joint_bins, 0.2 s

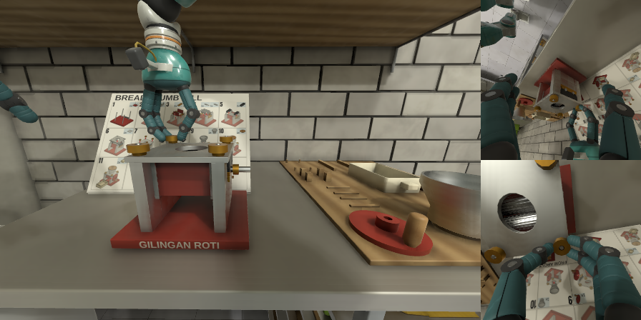R joints 127 24 -119 54 -40 76 157, 559 -15 158, 1 0 -100, 45 89 1, 18, tips 0 -18 145, 12 18 146, -12 16 147. L joints 99 77 -71 112 -65 70 71, 438 149 196, 11 -41 -91, 97 26 0, 126, tips 0 75 146, 12 -74 146, -12 -74 147. Torso joints 481. Base. Head -20 14. Camera 196 -32 186, 91 -33 -24, -34 -94 0

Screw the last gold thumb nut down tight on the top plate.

128 128 130 126 127 130 103 39 128 122 130 128 133 129 128 133 129 128 128 128 128 128 128 128 255 128 128 128 128 128 128 128 128 128 128 128 128 128 128 128
